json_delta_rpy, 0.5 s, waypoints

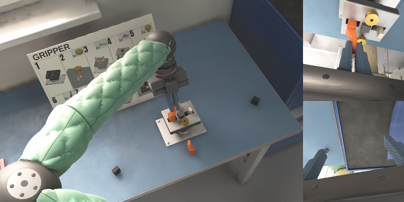R 774 -355 364, 0 0 -100, 0 -100 0, 110. L 668 167 151, -43 6 -90, -14 -99 0, 7. Camera 258 396 969, 49 -19 -85, -48 -87 -8

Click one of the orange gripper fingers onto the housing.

{"right": {"position": {"x": -0.9, "y": -0.2, "z": 0.5}, "rotation": {"roll": 0.0, "pitch": -0.1, "yaw": 0.0}}, "left": {"position": {"x": -2.0, "y": -0.2, "z": -13.3}, "grip": 0.00}}
